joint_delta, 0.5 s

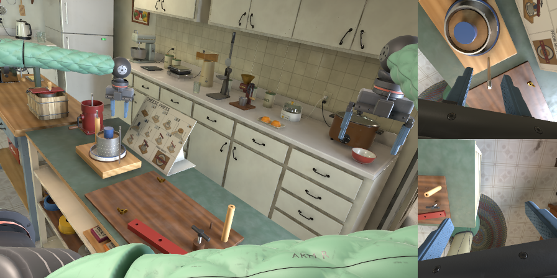R joints 140 63 -123 87 110 -103 21, 740 -573 515, 0 0 -100, 0 -100 0, 110. L joints 111 50 -111 88 102 -85 67, 864 376 272, 0 1 -100, 53 -85 0, 44. Torso joints 705. Base. Camera -30 -499 749, 83 39 -41, 48 -87 15

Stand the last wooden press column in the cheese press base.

L495437510560511522604500 B500500500
